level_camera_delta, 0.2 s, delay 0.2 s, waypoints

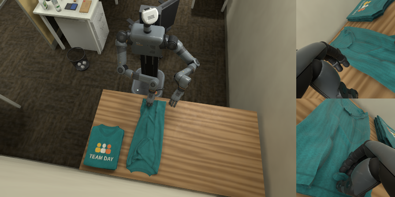R 28 1536 644, -3 100 -4, -31 -5 -95, 16, tips 17 28 123, 25 60 125, 6 61 125, -14 58 121. L 209 1362 593, -6 99 -9, 53 11 84, 52, tips 17 -13 124, 27 -80 125, 6 -81 124, -16 -81 121. Base. Camera 1557, 0 91 41, 100 0 0

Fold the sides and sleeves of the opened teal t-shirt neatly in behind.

R500501499500500500484t499507500i499490499m500491499r501491500 L500500500500501500501t500500500i500500500m500500500r500500500 B500500500
